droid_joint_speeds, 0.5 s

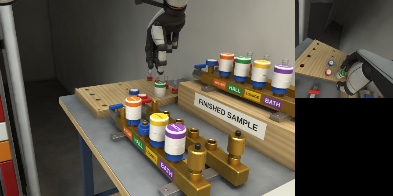R joints 17 37 55 6 99 -113, 731 -67 1012, -1 0 -100, 47 88 -1, 50, tips 21 30 177, 34 102 178, 9 102 178, -14 57 94, -31 56 85. Torso joints 403. Base. Camera 153 -672 1202, 62 70 -34, 75 -66 2

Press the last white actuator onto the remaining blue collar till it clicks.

[-0.12, 0.59, -0.81, -0.22, 0.44, -0.28, 0.63, 0.000, 0.000, 0.000, 0.000, 0.000, 0.000, 0.000, 0.000, 0.000, 0.000, 0.000, 0.000, 0.000, 0.000, 0.000, 0.000, 0.000, 0.000, 0.000]
